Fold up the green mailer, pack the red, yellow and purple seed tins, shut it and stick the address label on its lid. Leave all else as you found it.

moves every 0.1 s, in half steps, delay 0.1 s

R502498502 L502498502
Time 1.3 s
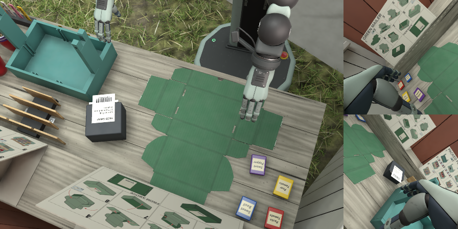C568 R429728417499600499468499405080t513490603i518589604m503590605r489590602e483638447 L529708341500600500531500595081t513510603i518411604m503411605r489410602e587639411

R502492502 L502494502
R502478502e500482498 L502480502e498484498
R502464500e498466498 L504462503e498466498
R502456500e498458498 L504454503e498458498
R504458503e499460496 L504460503e499462496
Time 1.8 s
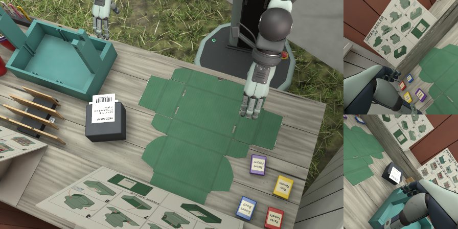C568 R429722417499600499468499405080t513490603i518589604m503590605r489590602e483634448 L529702341500600500531500595081t513510603i518411604m503411605r489410602e587635411

R502468502e497468495 L502470500e497468493
Re497484495 L502486500
R502496500
hold
hold
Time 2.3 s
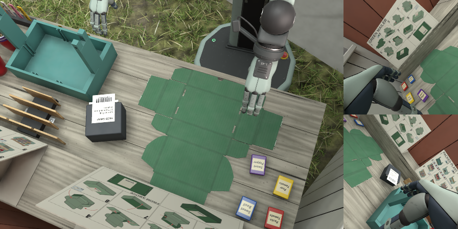C568 R429717417500600499468499405080t513490603i518589604m503590605r489590602e483627447 L529698341501600500531500595081t513510603i518411604m503411605r489410602e587628411

hold
B501499499
B506496492
B514491482
B517488478
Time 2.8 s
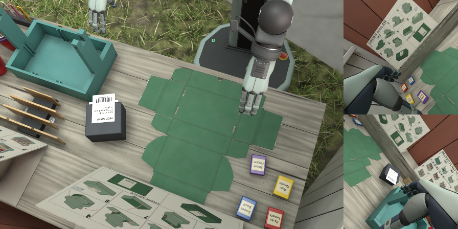C568 R427716418499600499467499406080t513490603i518589604m503590605r489590602e482627447 L526697340500600500533500595081t513510603i518411604m503411605r489410602e585628410

B511492486
hold
hold
hold
hold
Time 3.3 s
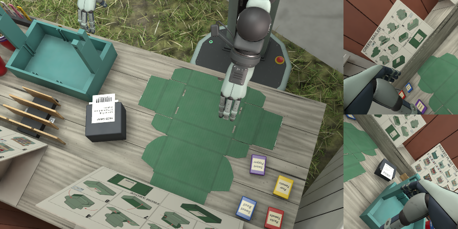C568 R420717420499600499463499407080t513490603i518589604m503590605r489590602e476627447 L517697338500600500536500593081t513510603i518411604m503411605r489410602e578628405

hold
R492506497
hold
hold
hold
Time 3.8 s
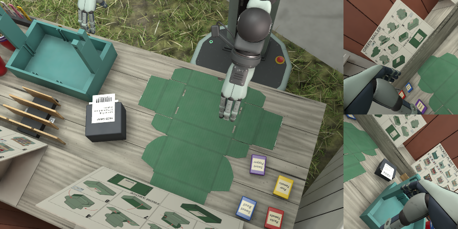C568 R420717419500600500464499407080t513490603i518589604m503590605r489590602e476627447 L516698338501600500536500593081t513510603i518411604m503411605r489410602e577628405

hold
R502502498
R503506496
R507512495502502498500e498502498
R513518494505502497500e496500501
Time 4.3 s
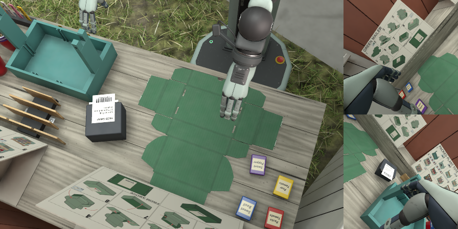C568 R420718419500600500463500407080t513490603i518589604m503590605r489590602e476627447 L517698338501600500536500593081t513510603i518411604m503411605r489410602e578628405

R520524489505502497500e496502499
R522530485507502497500e494502497
R527536482509502495500e494504497
R533540481509500495500e494504497
R541542480508500497500e494504497
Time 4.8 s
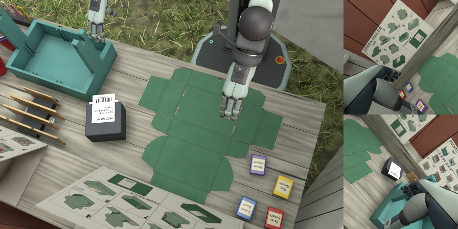C568 R426727415504600506462507408080t513490603i518589604m503590605r489590602e475627447 L517698338500600500536500593081t513510603i518411604m503411605r489410602e578628405

R546542478510500499500e494502497
R552540477512500500500e494502497
R558538478510498501500e497504495
R562536479510498503500e497504495
R564532479510498503500e497506493
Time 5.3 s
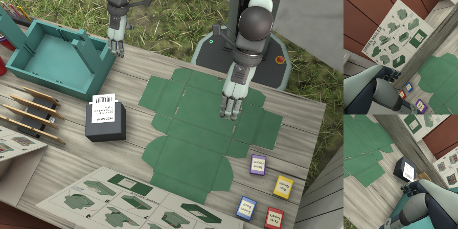C568 R439739409504599516462516409080t513490603i518589604m503590605r489590602e473628447 L517698338500600500536500593081t513510603i518411604m503411605r489410602e578628405

R568526480509496505500e497506492
R570518480507496507500e499506492
R572512480503496508500e499506490
R572506480501496508500e500506488
R570498480497496510500e502506488
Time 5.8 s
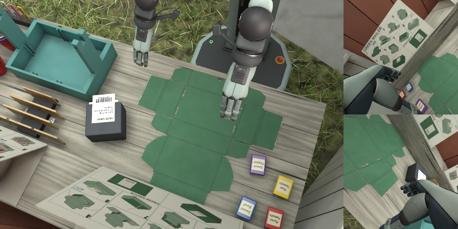C568 R458745403498598522464520409080t513490603i518589604m503590605r489590602e473629445 L517697338500600500536500593081t513510603i518411604m503411605r489410602e578628405

R569494482493496509500e502506488
R569490484491498507500e502508488
R565484483489498504500e502508486
R565482485487498504500e502508486
R563480485486500502500e500510484
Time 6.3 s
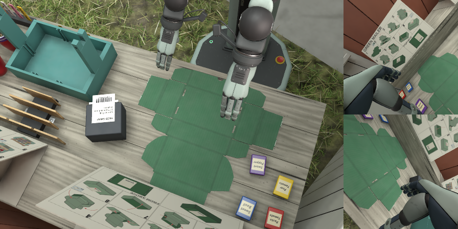C568 R474743398492598515465511407080t513490603i518589604m503590605r489590602e474630443 L517697338500600500536500593081t513510603i518411604m503411605r489410602e578628405

R559478486484502498500e500510486
R554476490484502496500e500508488
R548478491486500496500e502508488
R542478492486500496500e502508488
R537478493486500496500e499508490
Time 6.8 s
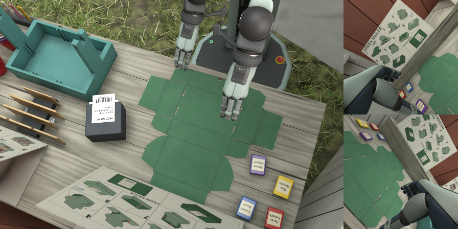C568 R491736393494600500465498407080t513490603i518589604m503590605r489590602e475632439 L517697338500600500536500593081t513510603i518411604m503411605r489410602e578628405

R531482496488500496500e499508492
R523484497492500497500e499506494
R514488498494500497500e499504496
R508494501e498504498
hold
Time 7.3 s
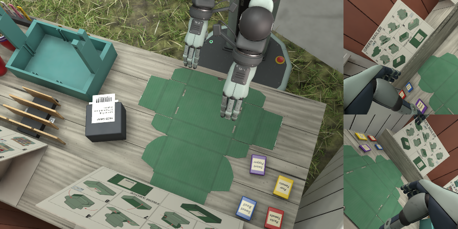C568 R497732391497600492464492407080t513490603i518589604m503590605r489590602e475633438 L517697338500600500536500593081t513510603i518411604m503411605r489410602e578628405

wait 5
R501498504
hold
hold
hold
hold
Ri499500500m500489500r500496501
Ri497500500m500467492r500476499
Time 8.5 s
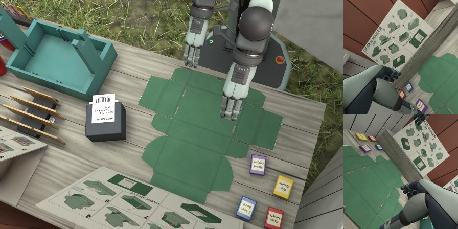C568 R497732392497600492464491407080t513490603i518589604m503590605r489590602e475633438 L517697338500600500536500593081t513510603i518411604m503411605r489410602e578628405

Ri496500500m501452473r501449481
Ri496500500m502459461r502449459
Rm502478465r503469458
Rr502492470
Rm500499493
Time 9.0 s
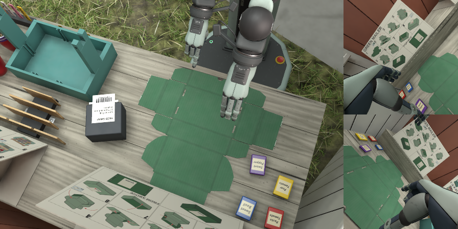C568 R497732392497600492464491407061t513490603i513588604m505538570r492534568e475633438 L517698338500600500536500593081t513510603i518411604m503411605r489410602e578628405

Rm500500498r500500495
R502502502t500502501i500497501 L502504502500506500500
R504508501498496500500t500506501i500494501 L501518504500522500500
R508516501498492500500t500509500i500491496 L501532506500534500500
R510520503498492502500t500511496i500490492 L503542507500538500500
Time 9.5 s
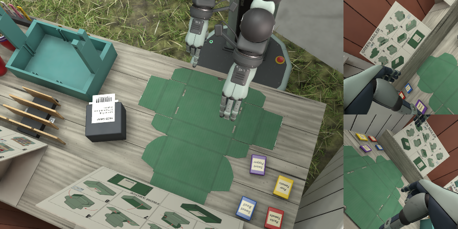C568 R498733392497600491465491407057t513491604i513585605m505537563r492534556e475633437 L517699338501600500543500591081t513510603i518411604m503411605r489410602e579629404

R508522501498492502500t500510494i500492489 L503548507500538502500
R510524501498492500500i500493488 L503556508500538502500
R512526502498492500500i500497494 L501560510500540500500
R512530504498490500500t496494494i500496496 L501560510500540500500
R510532503498490500500t498494491i500496498 L503560510500538500500
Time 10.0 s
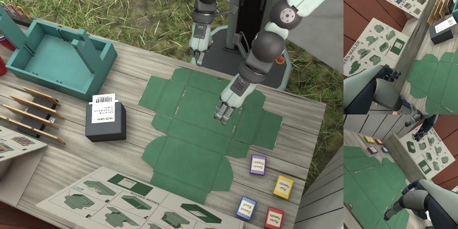C568 R500740392497599490473489404031t514510605i513570593m505537563r492534556e478638431 L517714340500600500572500569081t513510603i518411604m503411605r489410602e586634396

R510534503498492502500t499498488i500497499 L503562510500538500500
R512536502498492502500t499503492i500498500 L501560510500538502500
R512536502498492500500t500504494 L501560508500538502500
R508534503498492500500t500504496 L503562508500538500500
R503532505498492500500t500502499i500499500 L501562510500538500500
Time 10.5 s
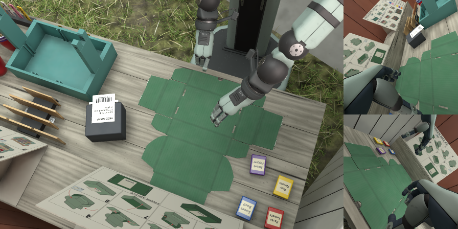C568 R503748392498599488480488403031t513507593i513567591m505537563r492534556e482646423 L517729342500600500591500542081t513510603i518411604m503411605r489410602e588643386

R503532505498490500500t500505500i501495499m500500499r500500499 L501560510500538500500
R502530502498490500500t500501500i500500499m500500499r500500499 L501560508500538500500
R500528502498492502500t501502499i500501500m500499500r500500501 L501560508500538500500
R501526504498492502500m500500501r500500501e482534483 L499554506500538502500
R501524504498492500500e473532488 L501550504500538502500
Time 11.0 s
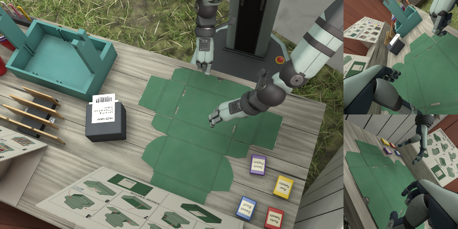C568 R504757392499599486489486402026t513512591i513564591m505537562r492534555e481654418 L518746343500600500600500507081t513510603i518411604m503411605r489410602e585656378

R500522502498492500500 L501546504500538500500
R499520504498492500500 L499540504500536500500
R499518504498494500500 L499534504500528500500
R501514504 L500526502500516500500
R501506504500498500500
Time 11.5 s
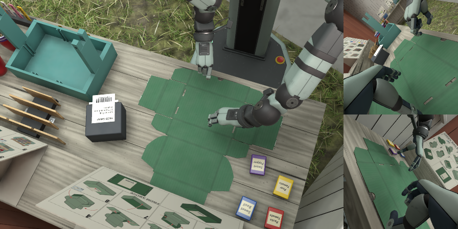C568 R504764392499599484497484401026t514513590i513566591m505537563r492534556e476661415 L518760344500600500595500470081t513510603i518411604m503411605r489410602e580668373

hold
L499498504498500500500
hold
R502498502
hold
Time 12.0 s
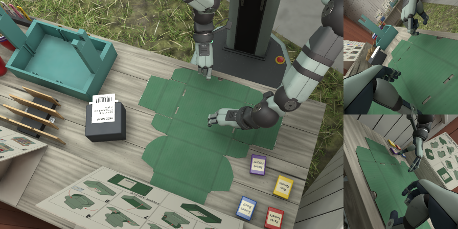C568 R504765392499599485498485401026t514513590i513566591m505537563r492534556e475662415 L517762344500600500594500467081t513510603i518411604m503411605r489410602e579670373

hold
R504498503
L501496504
hold
hold
hold
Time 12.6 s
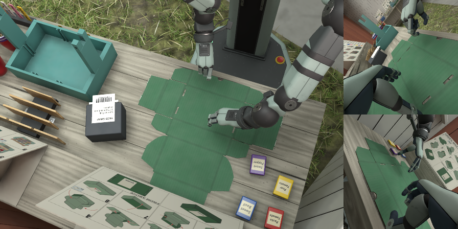C568 R504765392500599485498485401026t514513590i513566591m505537563r492534556e475662415 L518761344500600500594500467081t513510603i518411604m503411605r489410602e579669373

R504518503 L499522504
R506538503 L497544504
R506544501 L497554504
R504540501 L497550504
R504532503498502500500 L497540504500502500500
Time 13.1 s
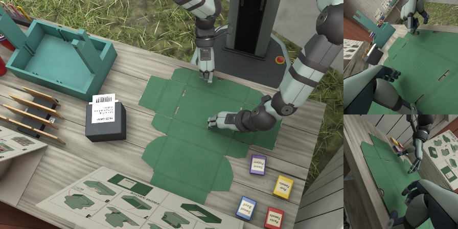C568 R505773391500599485498485401026t514513590i513566591m505537563r492534556e476668412 L517771344500600500594500467081t513510603i518411604m503411605r489410602e577675372

R502524502 L499530504
R496514487 L501518504
R490506472
R490504474
hold
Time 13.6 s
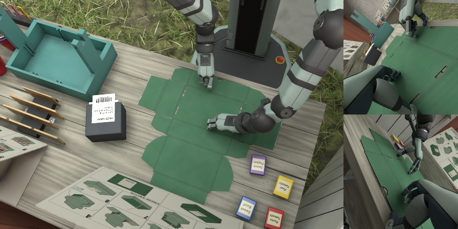C568 R504777389500599485497485401028t515511591i513566591m505537563r492534556e475672411 L517774345498600499594502466081t512511603i518411604m503411604r489410602e577680371

Rt498502500 Lt501500500
Lm500498502
R496502489t497503500
R496490489 L501516504
R494476487t497505499 Lt501499500m500498501
R492464483t496506498
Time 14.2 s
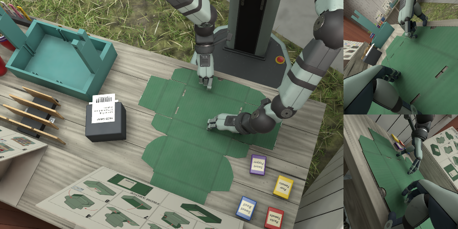C568 R504776388500599485497485401030t515509592i513566591m505537563r492534556e475671412 L517774344497600499594503466081t512511603i518411604m504411605r489410602e577681371

R491458478t495508497
R488458470 Lt501499501m499497501
R485462463t494510496
R484468457t494511495
R487478468t500501499
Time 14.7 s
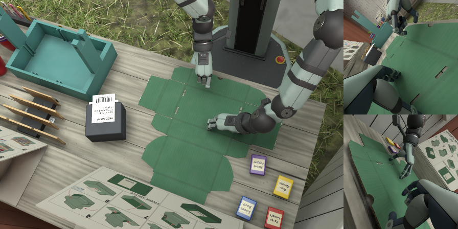C568 R502767383499599484496484401025t512513591i513566591m505537563r492534556e472662416 L517774345497600500594503466081t513511603i518411604m504410605r489410602e577681371

R486482470t502497501
R485488467t502495502 Lt500498500
R483496463
R483504463
R485512465 Lm498499501
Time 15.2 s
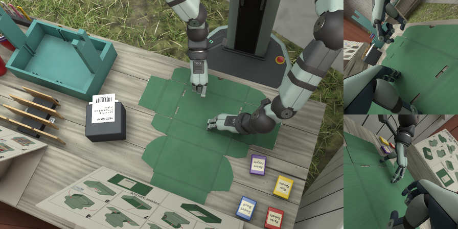C568 R498763374499599484497484401026t513513591i513566591m505537563r492534556e468658419 L517774344497600500594503466081t513511603i518411604m504410605r489410602e577680371

R485516467 Lt500498501
R486518472e487524494 Lt500497501
R489518478 Lt500496501
R491522480
R491524480 Lt501495501
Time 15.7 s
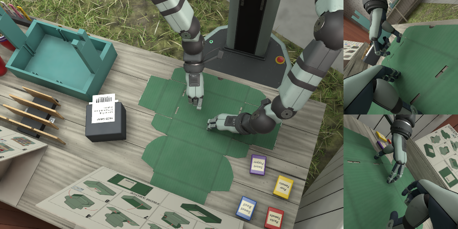C568 R495767365499599484497484401026t513512591i513566591m505537563r492534556e465664418 L517774344497600500594503466081t513511603i518411604m504410605r489410602e577680371

R494516489 Lt501495501
Lm498500500
R498500500 Lt500497500
hold
Lt501497500m498501501
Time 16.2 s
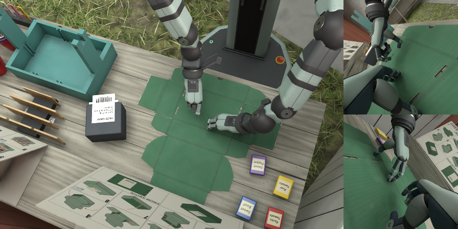C568 R494770363499599484497484401026t513512591i513566591m505537563r492534556e465667417 L517774344498600500594502466081t513509603i518411604m503409605r489410602e577680371

hold
hold
Lm498502502
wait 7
Lm498502502
hold
hold
hold
Lm499502501
hold
hold
Lt500497501
hold
hold
R509484524
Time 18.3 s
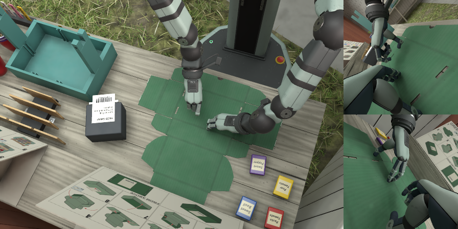C568 R494770363499599484497484401026t513512591i513566591m505537563r492534556e465667417 L517774345497600500594502466081t513509603i518411604m503411605r489410602e577680371

R518466545
R524456560 Lm498501501
R526456569 Lt499497500
R529466575
R531480575
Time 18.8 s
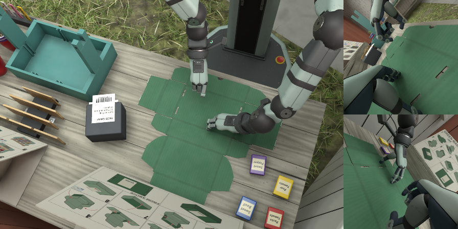C568 R500761377500599484497484401026t513512591i513566591m505537563r492534556e467658420 L517774345498600500594502466081t513509603i518411604m503410605r489410602e577680371

R528506571
R522532560
R515550539
R506554517 Lm499502501
R501536506
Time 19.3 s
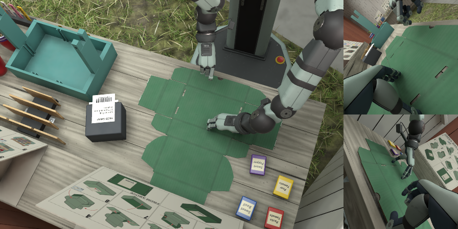C568 R506767392500599484497484401026t513512591i513566591m505537563r492534556e482660414 L517774345498600500594502466081t513509602i518411604m503410605r489410602e577680371

hold
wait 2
Lm499502502
hold
R496502499
Lm499503502
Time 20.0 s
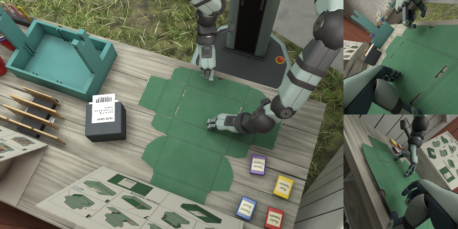C568 R506770392499599484497484401026t513512591i513566591m505537563r492534556e484665412 L517774345498600500594502466081t513509602i518411604m503410605r489410602e577680371

hold
hold
hold
hold
hold
hold
hold
Lm499503501
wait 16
Lm499503502
hold
hold
hold
hold
hold
hold
hold
hold
hold
hold
Lm499503501
hold
hold
hold
hold
hold
hold
hold
hold
hold
hold
Lm499503502
hold
hold
hold
hold
hold
hold
hold
hold
hold
Lt500498501
R498502500
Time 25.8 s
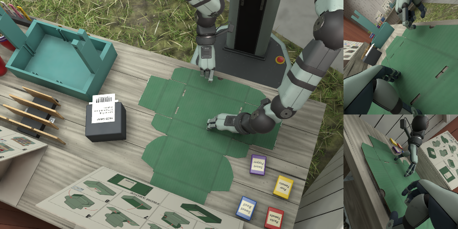C568 R506770392499599484497484401026t513512591i513566591m505537563r492534556e483665412 L517774345497600500594502466081t513509602i518411604m503410605r489410602e577680371

R498516500
R498530500 Lm499503501
R498532500 Lt500497500
R498528498
R492518483 Lm499502501
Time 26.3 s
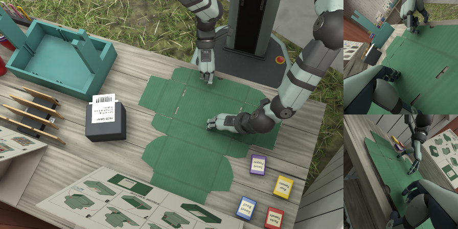C568 R505775392500599484497484401026t513512591i513566591m505537563r492534556e483670411 L516774345497600500594502466081t513509603i518411604m503411605r489410602e577680371

R486508470
R488508472e477496505
R492508485t500501500e490504501
Re500506498
Rt498503499
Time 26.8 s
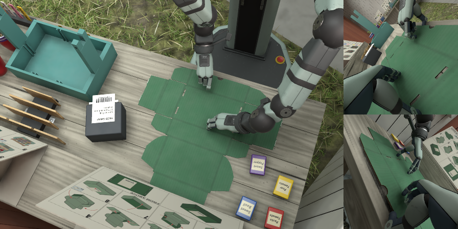C568 R504777389500599485497485401029t515510591i513566591m505537563r492534556e480669411 L517774345498600499594502466081t512508602i518411604m502410605r489410602e576681371

hold
Rt497504499 Lt501498501
hold
Rt497504499 Lm501503502
Rt497505499 Lt502498500m501502502
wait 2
Rt496505499
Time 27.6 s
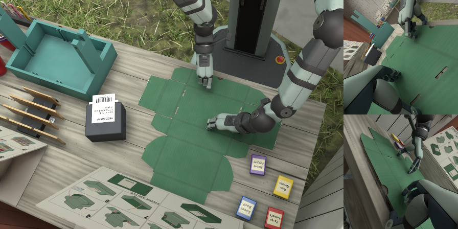C568 R504777389500599485497485401028t515511591i513566591m505537563r492534556e480669411 L517774345497600499594502466081t513507603i518411604m503410606r489410602e576681371

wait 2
R494492485t496506499
R492476483 Lm501503501
R491464478t495506498
R490462474t495507498
R489462468t495508498 Lm500503501
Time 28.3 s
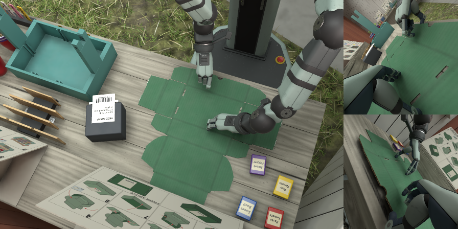C568 R503773388500599485497485401028t515510591i513566591m505537563r492534556e480665413 L517774344497600499594502466081t514507603i518411604m504410605r489410602e577681371

R485466463
R482472459t494509497
R482480455 Lm500503501
R481488453
R480498455
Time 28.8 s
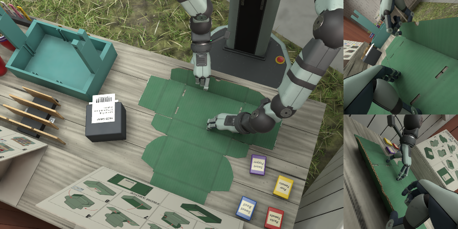C568 R501764381500599485496485401025t512514590i513566591m505537563r492534556e476656418 L517774345498600499594502466081t513507603i518411604m503410605r489410602e576681371

R482498459
R481500461t499502500 Lt499499501
R481506461t500501500
R483514463
R485518467t501500500 Lt499498500m499502501
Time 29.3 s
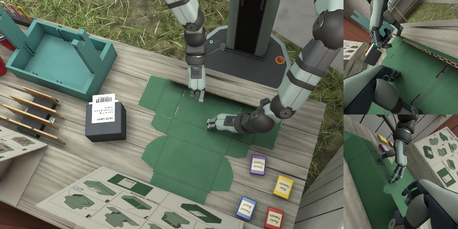C568 R497764371499599484497484401023t510516589i513566591m505537563r492534556e472657418 L516774344498600499594502466081t514508603i518411604m504411605r489410602e576680371

R488518474
R489522476t501499501
R489526476 Lt499498500
R493524481t501500501
Rt501500501
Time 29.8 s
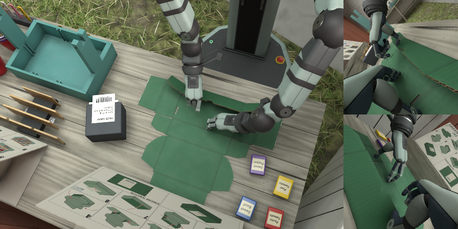C568 R494768365500599484497484401025t512514590i513566591m505537563r492534556e471662416 L517774345498600499594502466081t512508603i518411604m502410605r489410602e576681371

Lm501502502
hold
Lm502502502
Lt501499500
Rt501501501
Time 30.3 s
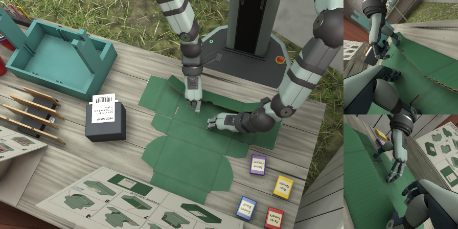C568 R494768364499599485497485401026t512512590i513566591m505537563r492534556e471662416 L517774345497600499594502466081t512507603i518411604m502410606r489410602e576681371

hold
Lm502502501
R496522489
Lt501499501
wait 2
Rt501502501
Lt501499500
hold
Lm502501500
hold
Rt501503500
hold
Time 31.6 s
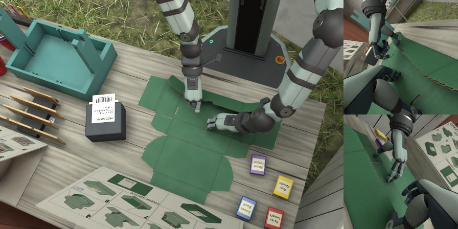C568 R494768364499599485497485401027t513511591i513566591m505537563r492534556e471662416 L517774345498600499594502467081t513507603i518411604m503411605r489410602e576681371

hold
hold
Rt501503500 Lm502501501
Rt501504500 Lt502499500
hold
Lm502501502
hold
hold
hold
Lm502501501
Lt501500500
hold
Rt501504501 Lt500499500
hold
hold
Rt501505501
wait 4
Lm502501500
hold
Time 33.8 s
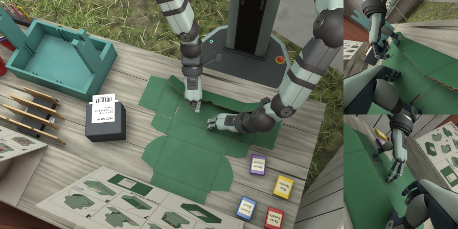C568 R494768364499599485497485401027t513512591i513566591m505537563r492534556e471662416 L517774345498600499594502467081t514507603i518411604m503410605r489410602e576681371

hold
Rt501506500
Lt500499500
hold
Lm502502501
Lt499499500
Lm502502502
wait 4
R505500509t502506501
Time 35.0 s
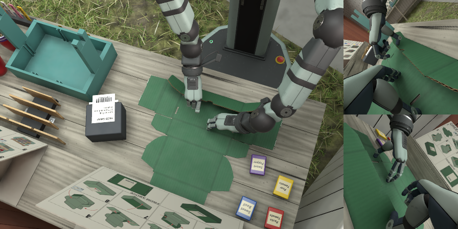C568 R494768364499599485497485401027t513512590i513566591m505537563r492534556e471662416 L517774345498600499594502467081t513507602i518411604m503410605r489410602e576681371

R512482528
R520478541
R523482552 Lm500501501
R521494552t500499500 Lm499501501
R514500541500498500500e500498500 Lt497499500
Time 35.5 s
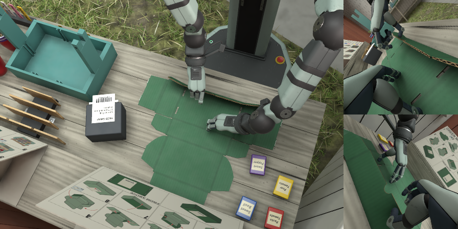C568 R497765370499599484497484401021t515517591i513566591m505537563r492534556e473657418 L516774344498600500594502467081t515507602i518411604m505411605r489410602e577680371

R500480524502492500500t499496499 Lt497499500
R486456516504486501500t499496499 Lm499501501
R465450529506480501500 Lt496499500
R451458547508476501500t499498500
R443474560508474501500
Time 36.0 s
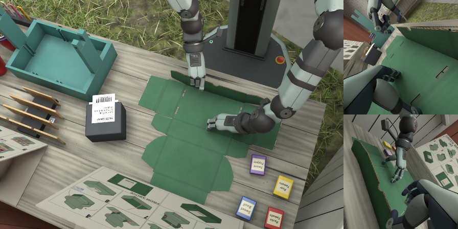C568 R496757381500599487506487401025t514514590i513566591m505537563r492534556e465649426 L517774345498600500594502466081t514507602i518411604m504410605r489410602e577680371

R439488568506474501500
R439498570506474501500
R439508570506474501500
R444524565506474501500
R453542556508474501500
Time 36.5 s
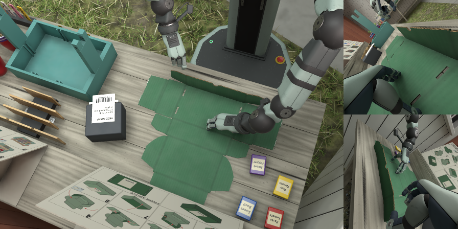C568 R479754399501600493529493405026t513513591i513566591m505537563r492534556e439649450 L516774345498600500594502466081t513507602i518411604m504411605r489410602e577680371

R468562536508474503500
R483576518508474503500
R493572507506482503500
R494558497502488500500 Lm499500501
R481532477500490500500e497528481
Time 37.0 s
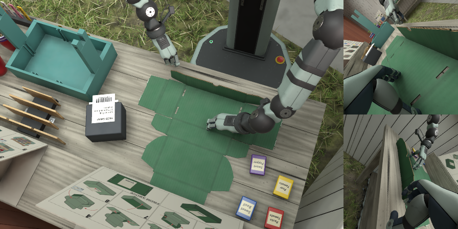C568 R472770408500600499550500413026t513513591i513566591m505537563r492534556e430663453 L516774345498600500594502466081t513507602i518411604m504411605r489410602e577680371

R464508456500488500500e504506486
R470494445500486500500e511496481
R484488443500486500500
R504488446500488500500 Lm499499501
R520486448500488500500
